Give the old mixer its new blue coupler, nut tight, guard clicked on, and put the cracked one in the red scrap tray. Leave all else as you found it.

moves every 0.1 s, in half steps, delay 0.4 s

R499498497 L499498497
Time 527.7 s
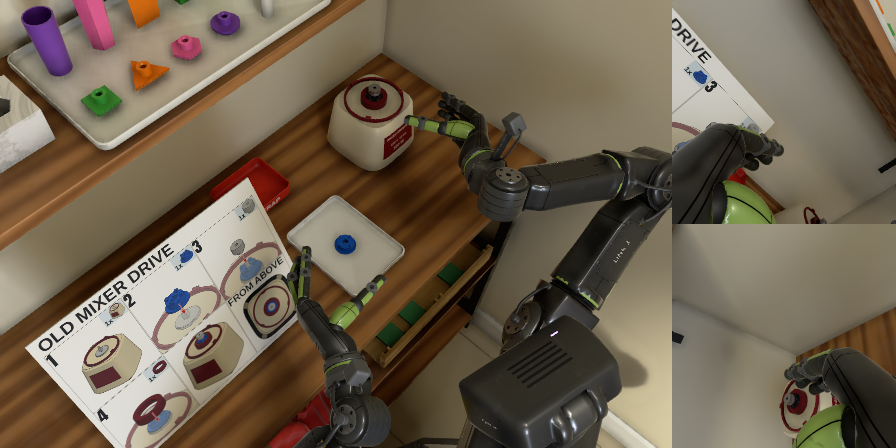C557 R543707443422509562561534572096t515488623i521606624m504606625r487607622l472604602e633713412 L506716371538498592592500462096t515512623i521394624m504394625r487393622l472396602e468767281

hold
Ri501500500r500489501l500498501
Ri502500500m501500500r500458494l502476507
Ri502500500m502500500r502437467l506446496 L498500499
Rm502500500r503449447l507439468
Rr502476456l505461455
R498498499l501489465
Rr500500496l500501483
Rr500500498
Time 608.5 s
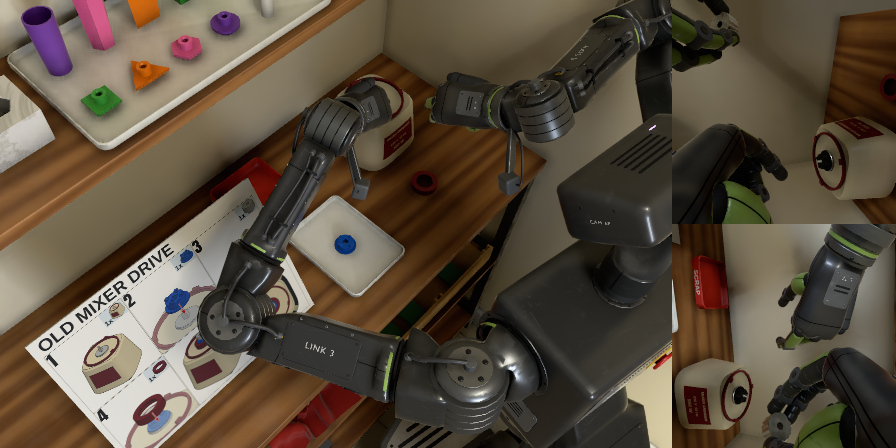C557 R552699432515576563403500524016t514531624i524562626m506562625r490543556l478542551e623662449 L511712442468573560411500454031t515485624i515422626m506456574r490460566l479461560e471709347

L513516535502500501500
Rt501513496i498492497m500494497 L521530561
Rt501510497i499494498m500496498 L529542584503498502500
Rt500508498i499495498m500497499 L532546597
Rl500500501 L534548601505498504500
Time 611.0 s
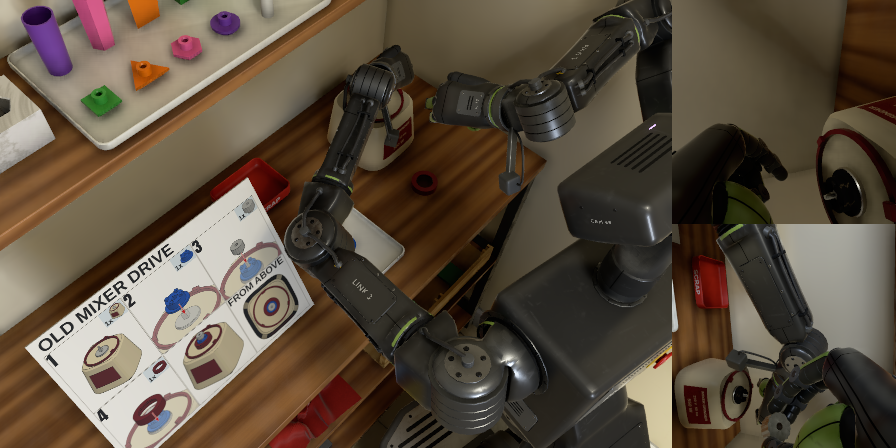C557 R552699432515576563403500524017t515530624i524562625m507562625r490543556l478542551e623662449 L526740493464568564412499452031t515485624i515422625m506456574r490460566l479461560e498719383

Rt501511497m499496499 L497536498
L500532497
L501526498
L501516498
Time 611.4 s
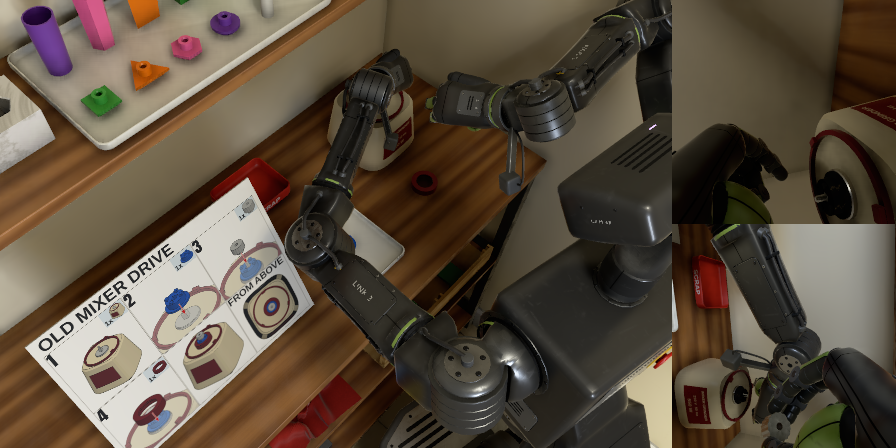C557 R552699432515576563403500524017t515530624i524562625m507562625r490543556l478542551e623662449 L526743494465568564412500452031t515485624i515422625m506456574r490460566l479461560e498720383

Rt501510497 L501510496
Ri498494498 L501506496
L500500497
hold
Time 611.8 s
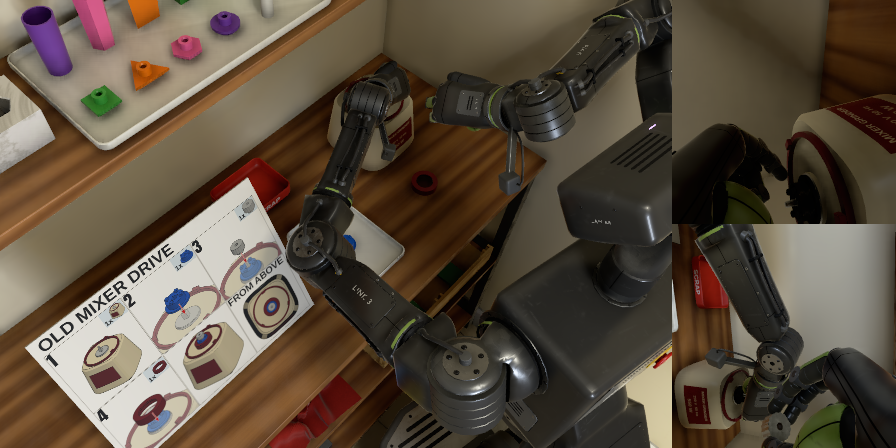C557 R552699432515576563403500524017t515530624i524562625m506562625r490543556l478542551e623662449 L526750494465568564412500452031t515485624i515422625m506456574r490460566l479461560e499724382

Rt501511497i499493498m500495498 L501496498
Rt501512497 Lt500493500i500506500
Lt500487500i500512500
Li500512500
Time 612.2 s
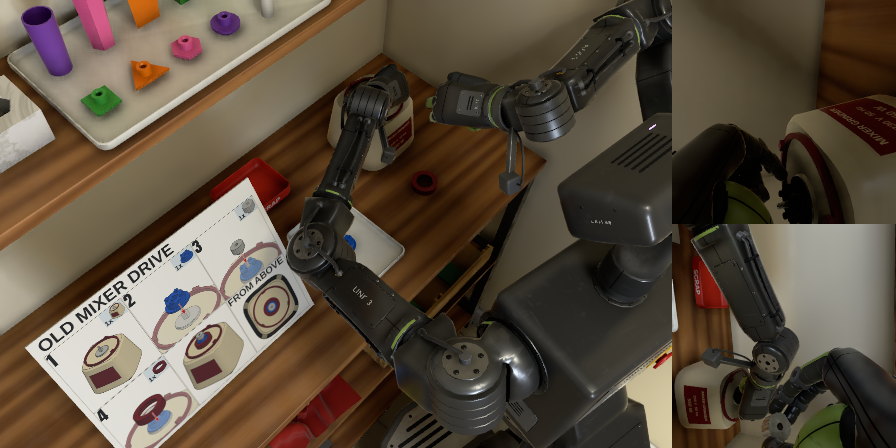C557 R552699432515576563403500524017t515530624i523562625m506562625r490543556l478542551e623662449 L526751493465568564412500452031t515485624i515422625m506456574r490460566l479461560e499725381

Lt500497499i500503499
Lt501493498i501507498m500500498r500500498l500500499
Lt501487496i502513496m500500497r500500497l501500497
Lt501485496i502515496m500500497
L501494496t501486497m500500497r500500497l501499497
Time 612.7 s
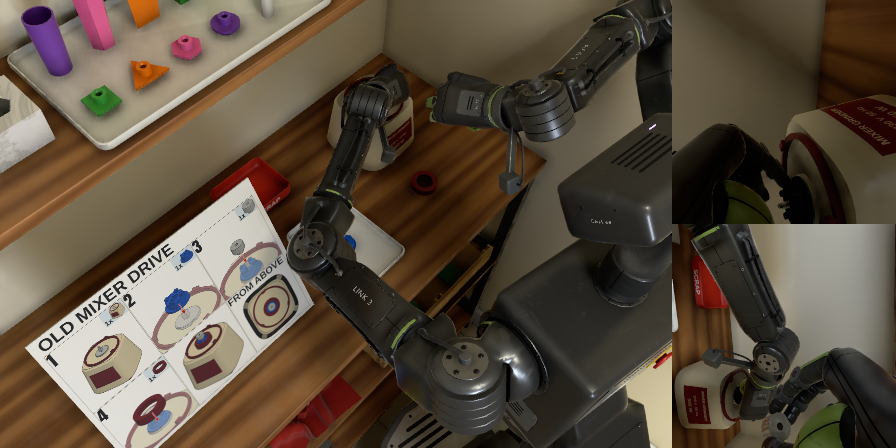C557 R552699432515576563403500524017t515530624i524562625m506561625r490543556l478542551e623662449 L526751494465568564412500452019t515477625i515429626m506456574r490460566l479461560e499725382

L501492496m500500497r500500497l501500497
L502484497m500500497
Rt500511497 L502478497m500500497r500500497l500500498
L502472497
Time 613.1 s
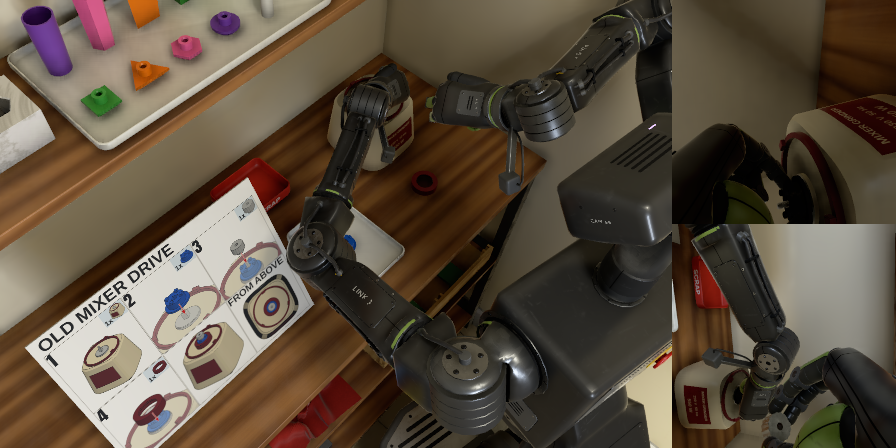C557 R552699432515576563403500524017t515530624i524562625m506561625r490543556l478542551e623662449 L526751494465568564412500452014t515474624i516432625m506456571r490460564l479461557e499725382

L501470496m500500497r499500497l500500498e496482502
L500470497e496480502
L496474495500498500500m500500497r500499498l500499498
L482476487502490501500
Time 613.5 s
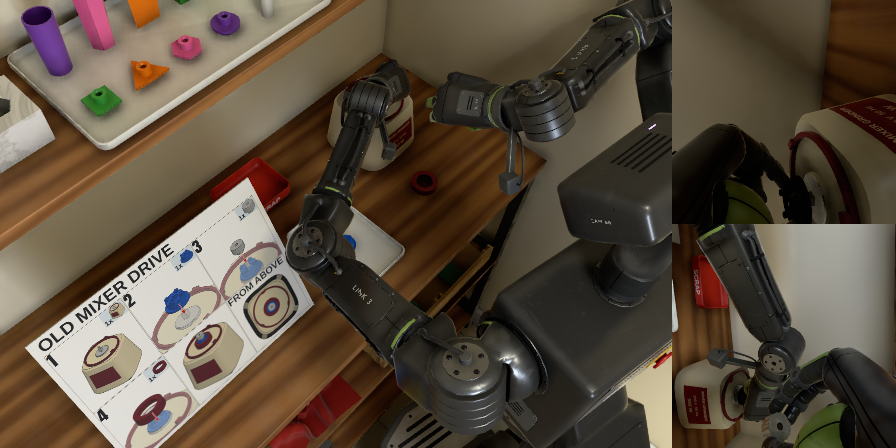C557 R552699432515576563403500524017t515530624i524562625m506561625r490543556l478542551e623662449 L526748493465568564412500452014t515474624i516432625m506456567r491460560l479461554e499724382

L464478475502480501500
L437482457500466500500m500499499r499499499l500499499
L417484447501456498500
L408496443501450498500
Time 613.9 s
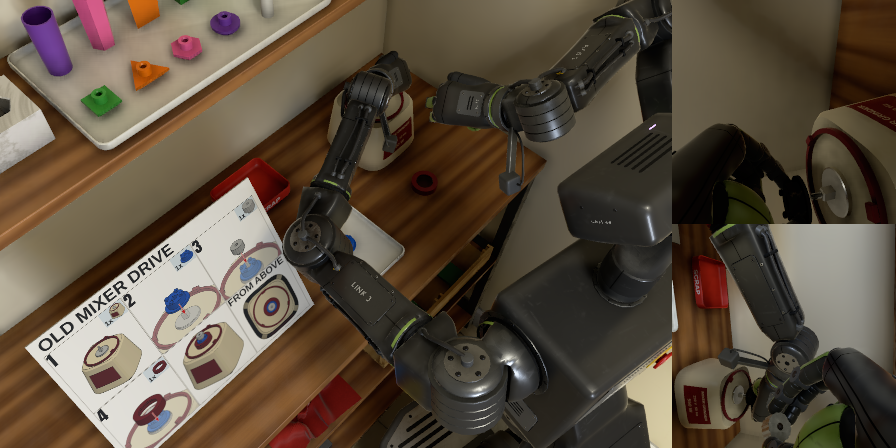C557 R552699432515576563403500524017t514530624i524562625m506561625r490543556l478542551e623662449 L525742493464568564413500450014t515474624i516432625m506456564r490460558l479460552e498721382

L409512444500450500500r500498499l500499500
L413532447500448500500
L414548448498448499500
L416558449498448499500
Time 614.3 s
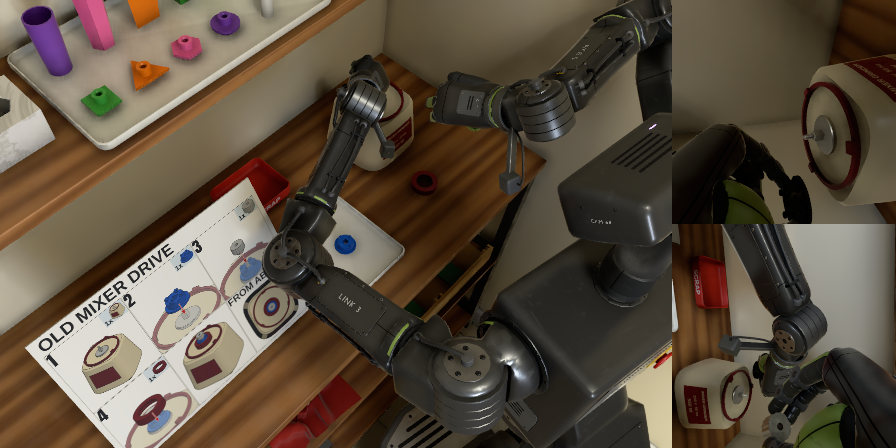C557 R552699432515576563403500524017t514530624i524562625m506561625r490543556l478542551e623662449 L509739483448567552430501429015t515474624i516432625m506455563r490458557l478459551e490721375

L415560451499448502500
L415562451499448502500e497526480
L415560451500448500500
L425556456500454500500
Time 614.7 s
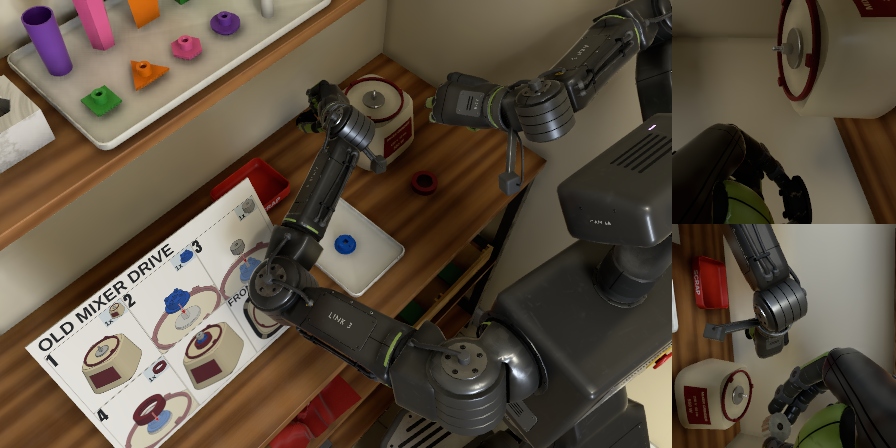C557 R552699432515576563403500524017t514530624i524562625m506561625r490543556l478542551e623662449 L492746472434568531458501409015t515474624i516432625m506455563r490457556l478458551e485726367

L439550464500464500500
L461538475499476502500
L481524486499488502500
L496510495
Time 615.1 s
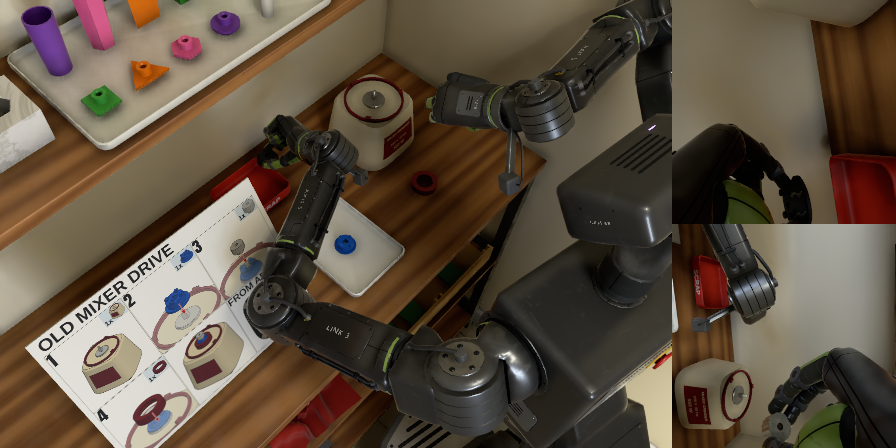C557 R552699432515576563403500524017t514530624i524562625m506561625r490543556l478542551e623662449 L470761458427568500501501400015t515474624i516432625m506455563r490457556l478458551e484733362

L501502498
hold
hold
L501496498500498500500
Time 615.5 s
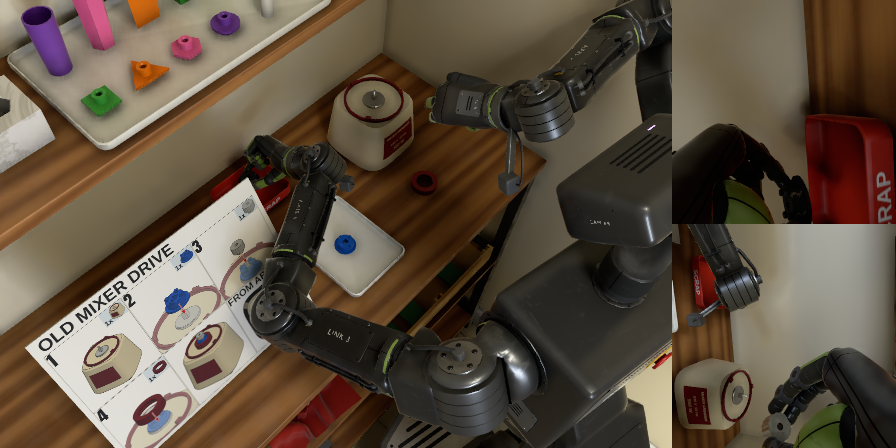C557 R552699432515576563403500524017t514530624i524562625m506561625r490543556l478542551e623662449 L462769453428568488516500401015t515474624i516432625m506455563r490457556l478458551e485737361

hold
L503502500
L503514500
L501526498
L501534498
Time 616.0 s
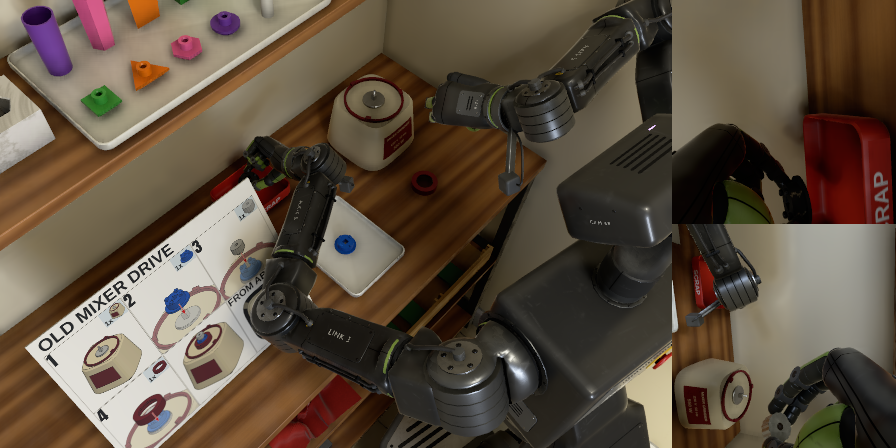C557 R552699432515576563403500524017t514530624i524562625m506561625r490543556l478542551e623662449 L462769453428568488517500401015t515474624i516432625m506455563r490457556l478458551e485737361

L501536498
L501536498
L501528498
L501520498
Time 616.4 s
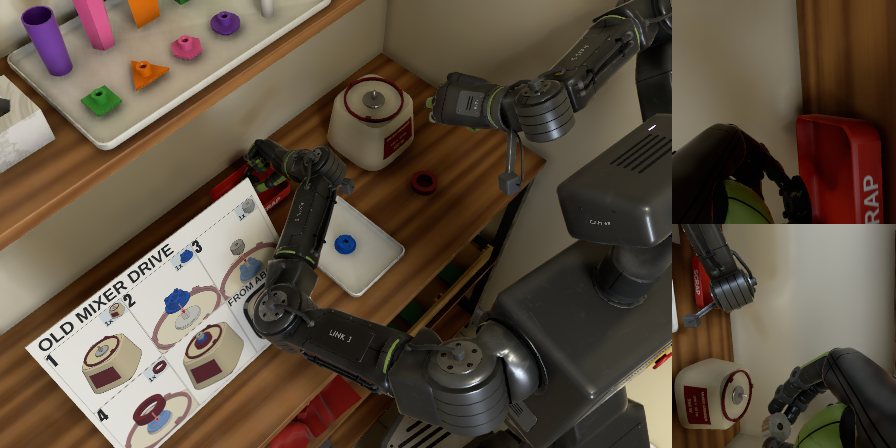C557 R552699432515576563403500524017t514530624i524562625m506561625r490543556l478542551e623662449 L462772453428568487517500401015t515474624i516432625m506455563r490457556l478458551e486738361

L503514500t502486497i501513497
L503508500
L501502498
hold
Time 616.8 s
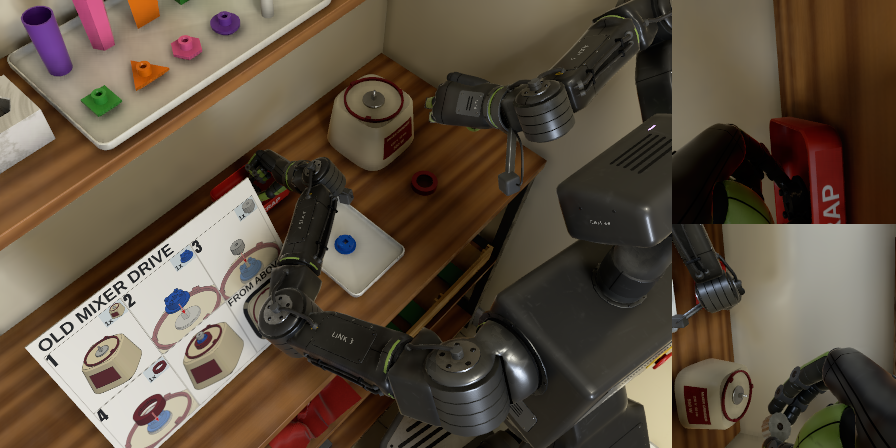C557 R552699432515576563403500524017t514530624i524562625m506561625r490543556l478542551e623662449 L462781453428568487517500401015t515474624i516432625m506455563r490457556l478458551e488741361

hold
Lt501493499i501507499
L501496498t500501500i500501500
L501492498t500502500i500498500
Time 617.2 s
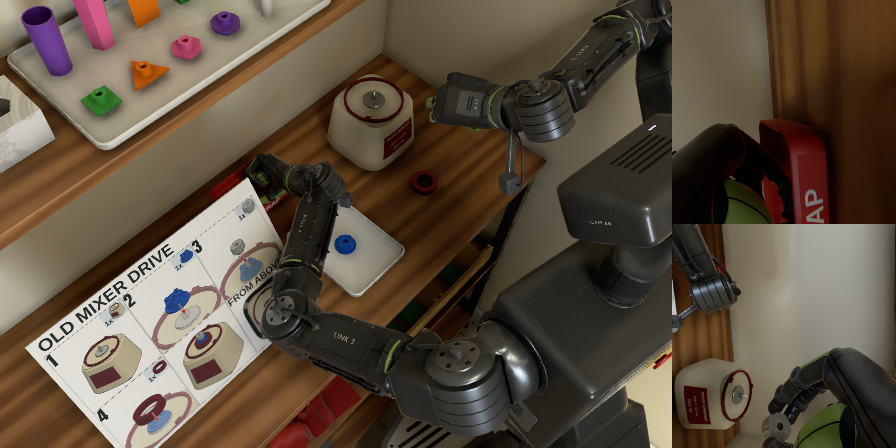C557 R552699432515576563403500524017t514530624i524562625m506561625r490543556l478542551e623662449 L462783453428568488517500401015t515473624i515432625m506455563r490457556l478458551e489742361

L500486500t500504500i500496500e496490499
L501476498t500509500i500491500m500501503r500501502l500501501e493486502
L502466497t500509500m500500506r500500504l501502505e492486501
L502462497500502500500m500500506r500501505l500501503
L506460495500504500500m500500506r500503505l501502506
L526466482501516498500m500501505r500503504
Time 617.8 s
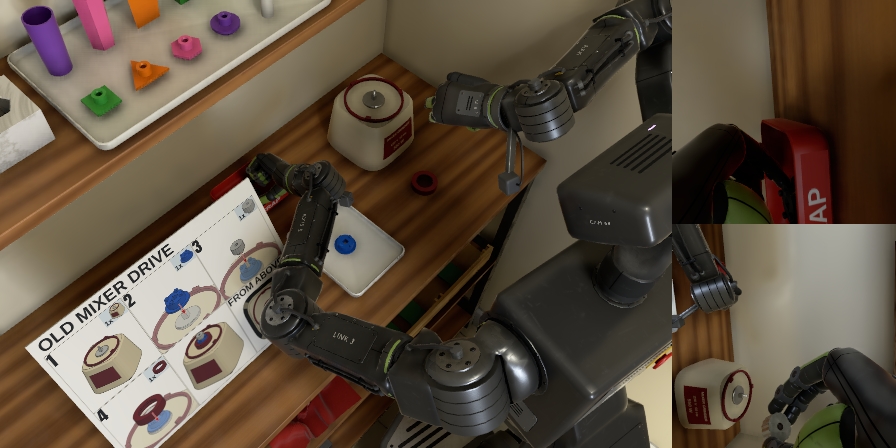C557 R552699432515576563403500524017t514530624i524562625m506561625r490543556l478542551e623662449 L462782453428568488517500401019t515476624i514429625m506455563r490457556l478458551e488742361

L547472468501530498500m500501504r500502503
L569478449500544497500m500500503r500500502l500500502
L588480436498558496500r500500502e456488412
L599486429496564495500e459480409
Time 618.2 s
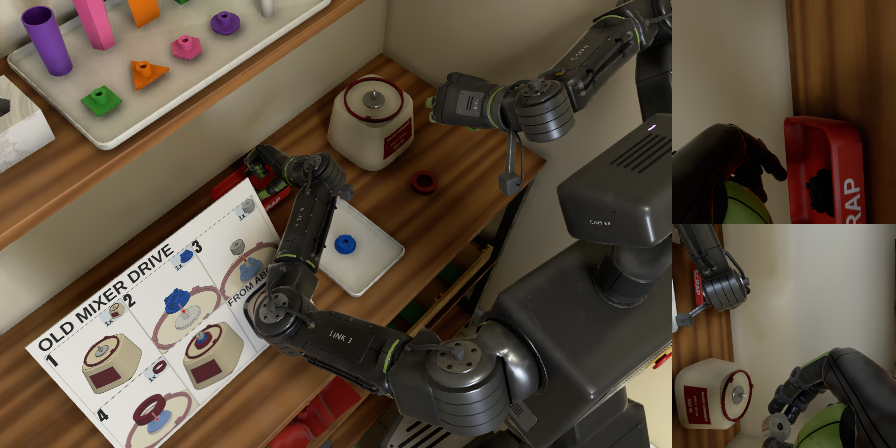C557 R552699432515576563403500524017t514530624i524562625m506561625r490543556l478542551e623662449 L463775453427568489515500401031t515484624i514422625m506456570r490459561l478460555e486739360

L601490429496566495500e465476413
L603498427496568495500r500499501
L600500430495566494500
L589504439494558495500
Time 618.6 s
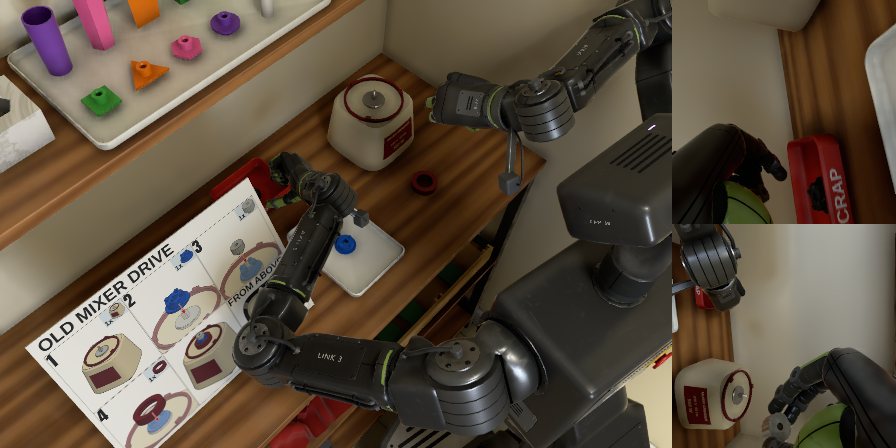C557 R552699432515576563403500524017t514530624i524562625m506561625r490543556l478542551e623662449 L477770444429569513483500401031t515485624i514421625m506456574r490460565l478461559e478738344

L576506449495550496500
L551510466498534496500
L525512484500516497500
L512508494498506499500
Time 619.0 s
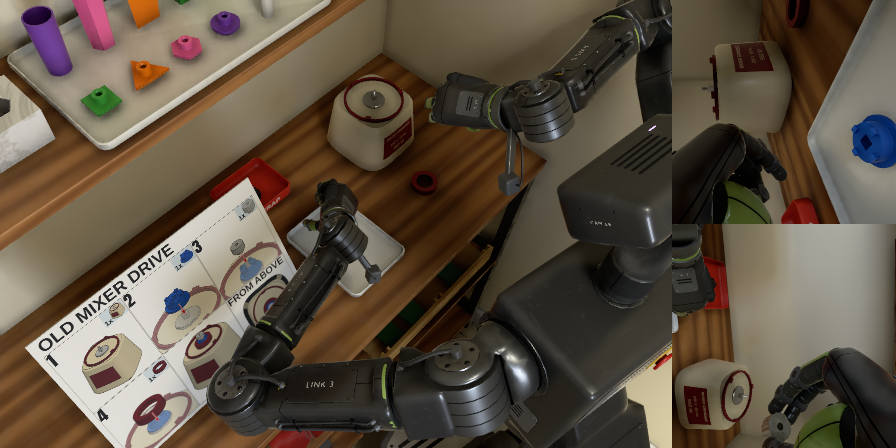C557 R552699432515576563403500524017t514530624i524562625m506561625r490543556l478542551e623662449 L500769430446573543438500422031t515485624i514421625m506456574r490460566l478461559e472732327

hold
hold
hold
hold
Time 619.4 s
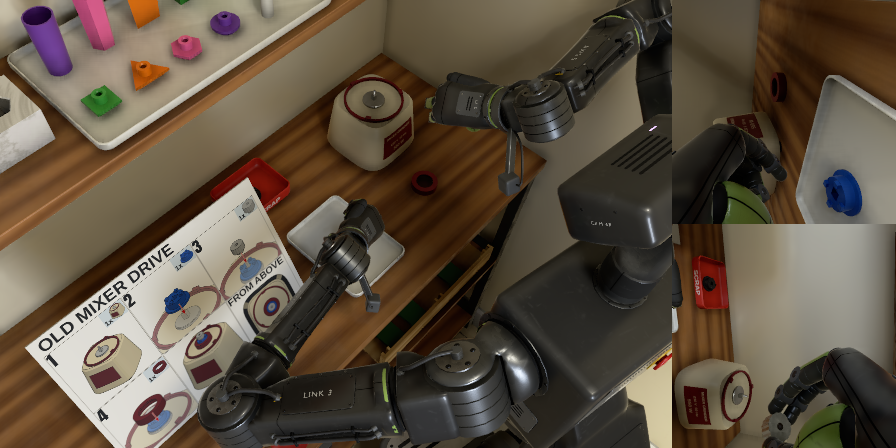C557 R552699432515576563403500524017t514530624i524562625m506561625r490543556l478542551e623662449 L512771423460574554420500440031t515485624i514421625m506456574r490460566l478461559e471729320

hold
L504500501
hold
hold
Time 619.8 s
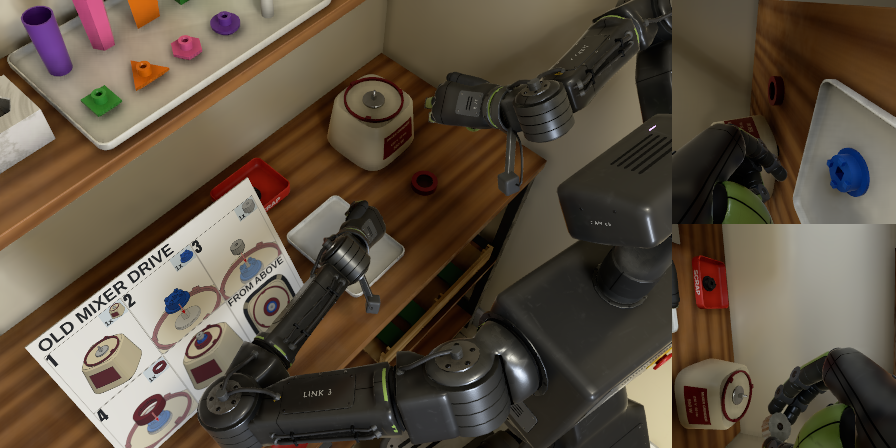C557 R552699432515576563403500524017t514530624i524562625m506561625r490543556l478542551e623662449 L512771423461575554419500441031t515485624i514421625m506456574r490460566l478461559e471729321

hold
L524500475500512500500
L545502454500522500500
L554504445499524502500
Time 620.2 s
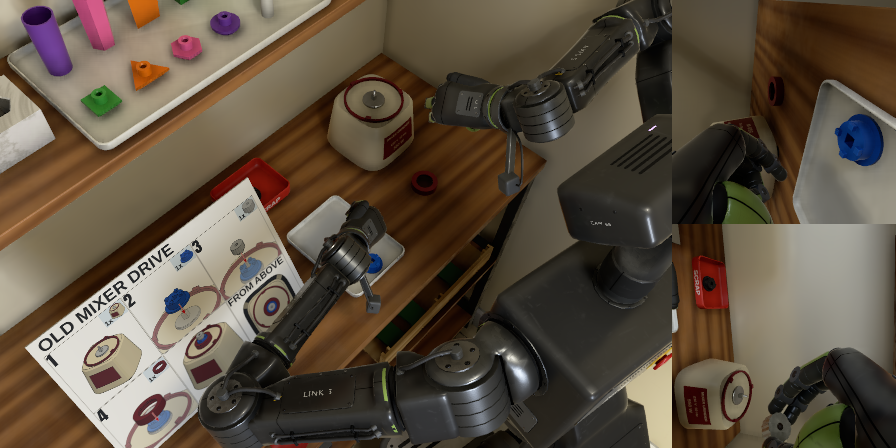C557 R552699432515576563403500524017t514530624i524562625m506561625r490543556l478542551e623662449 L512771423461575554419500441031t515485624i514421625m506456574r490460566l478461559e471729321

L550504450497522500500
L530500470498514499500
L512498491
hold
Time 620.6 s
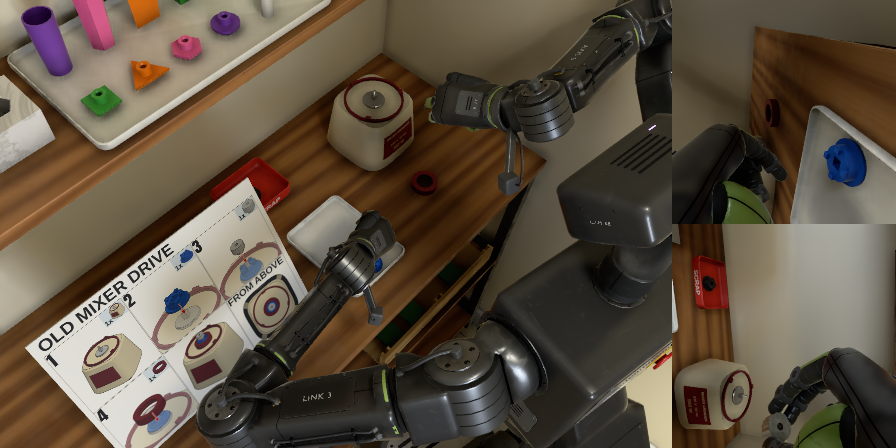C557 R552699432515576563403500524017t514530624i524562625m506561625r490543556l478542551e623662449 L519772417467575557414500450031t515485624i514421625m506456574r490460566l478461559e470728318

hold
L503510500
L503520500
L501528498
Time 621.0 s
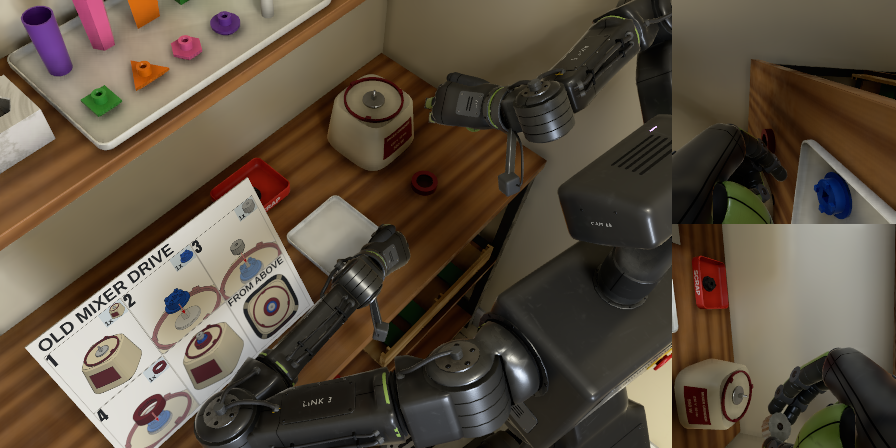C557 R552699432515576563403500524017t514530624i524562625m506561625r490543556l478542551e623662449 L524772411472575559410500457031t515485624i514421625m506456574r490460566l478461559e470727315

L500530500
L502526501
L503522500
L503516500
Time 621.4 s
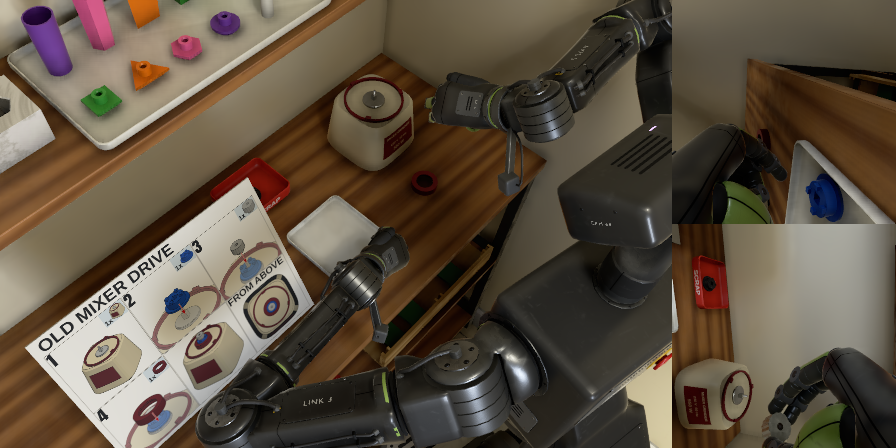C557 R552699432515576563403500524017t514530624i524562625m506561625r490543556l478542551e623662450 L524776411472576559410500457031t515485624i514421625m506456574r490460566l478461559e471728315

L503510500
hold
hold
hold
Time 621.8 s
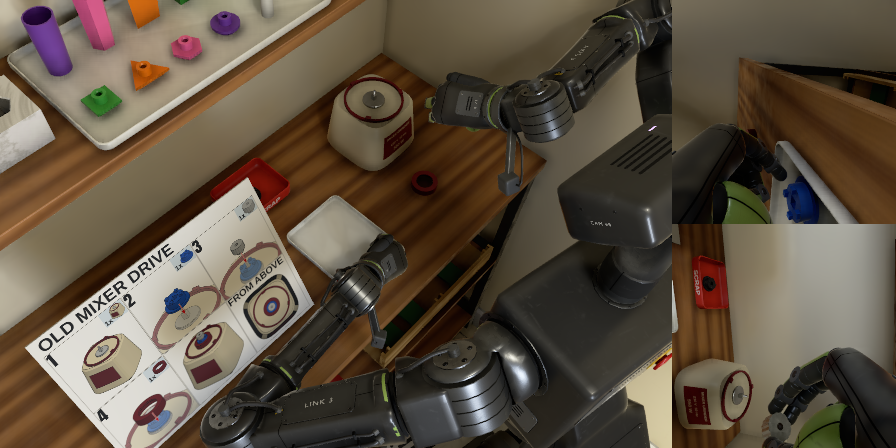C557 R552699432515576563403500524017t514530624i524562625m506561625r490543556l478542551e623662449 L524782412472576559410500457031t515485624i514421625m506456574r490460566l478461559e472731314

Lt500488500i500512500
hold
Lt500489500i501512500
Lt501498499i501504499
Lt501493498i502509497m500500498r500500498l500500499
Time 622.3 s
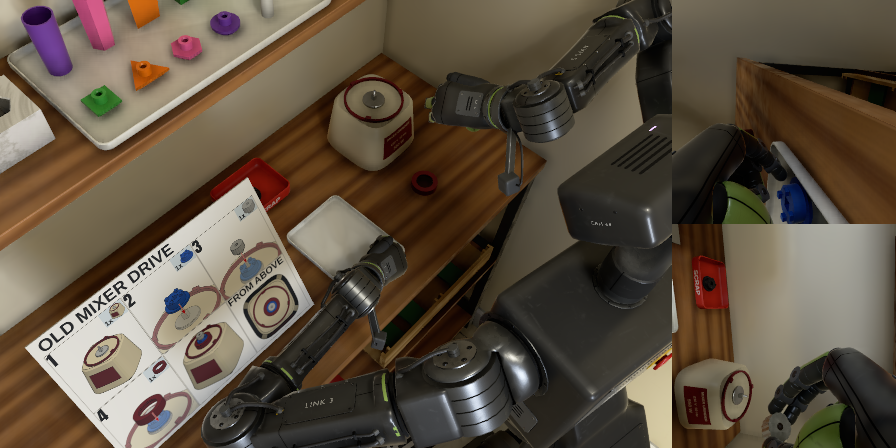C557 R552699432515576563403500524017t514530624i524562625m506561625r490543556l478542551e623662449 L524783412472576559410500457031t515485624i514421625m506456574r490460566l478461559e472732314

Lt501487497i502514496m500500497r500500497l501500497
L501496498t501485496i502514496m500500497
L501492498t501484496m500500497r500500497
L503482500m500500497r500500497l501499498
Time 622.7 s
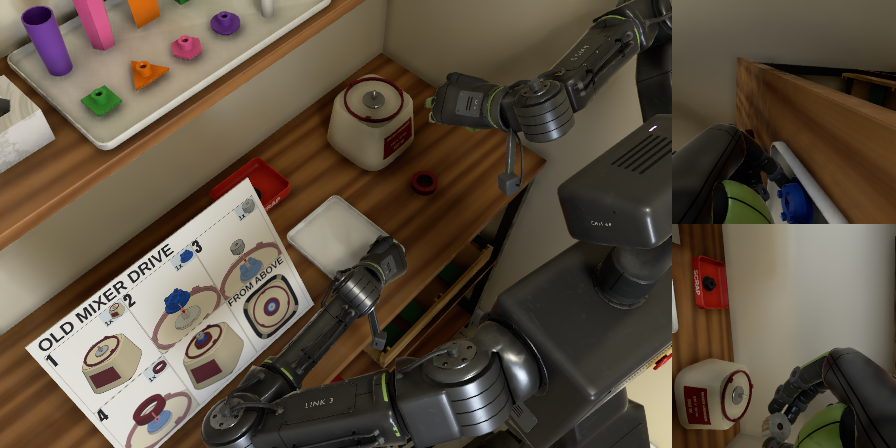C557 R552699432515576563403500524017t514530624i524562625m506561625r490543556l478542551e623662449 L524783412472576559410500457017t515476624i515432625m506456574r490459566l478461559e472732314

L503472500i501514496m500500497l501500498
L504464505m500500497r500500497l500500498
L504462515m500500497l500500498
L505454536
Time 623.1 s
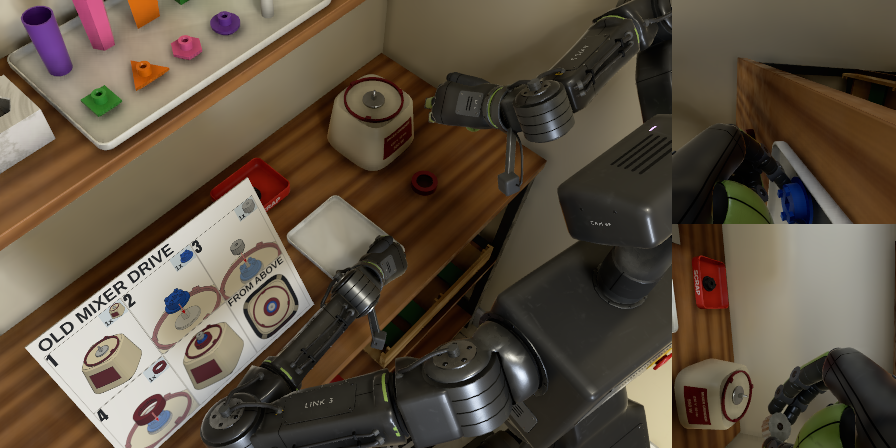C557 R552699432515576563403500524017t514530624i524562625m506561625r490543556l478542551e623662449 L524782411472576559410500457015t515475624i516433625m507456570r490460562l479461556e472732314

L505446564t502485496m500500497r500499497l500499498e492480567
L506438585
L506432595
L506428598m500499498r499499499l500499499
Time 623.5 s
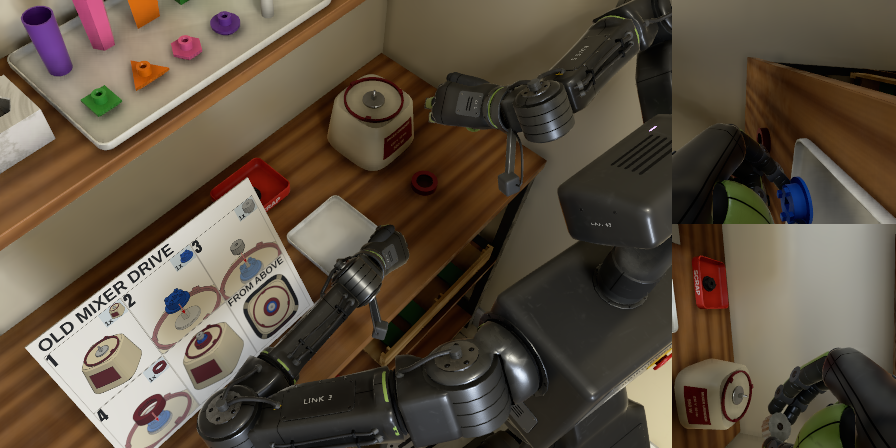C557 R552699432515576563403500524017t514530624i524562625m506561625r490543556l478542551e623662449 L524774414472576559410500457015t515475624i515433625m507456567r490460559l479460554e471729316

L506426598
L506428598500500500500
L507428600r500499499
L507436600
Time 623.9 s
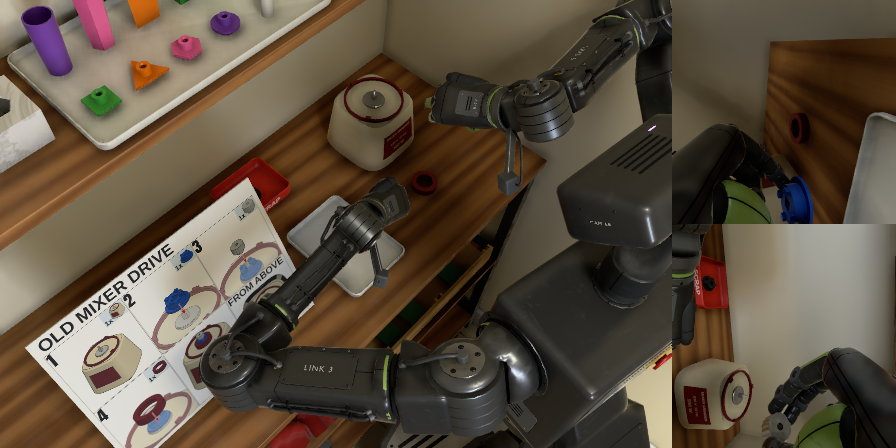C557 R552699432515576563403500524017t514530624i524562625m506561625r490543556l478542551e623662449 L524761434472576559410500457015t516475624i515433625m507456564r490459557l479459552e470724334

L506446605
L505462609
L506480615
L505496606
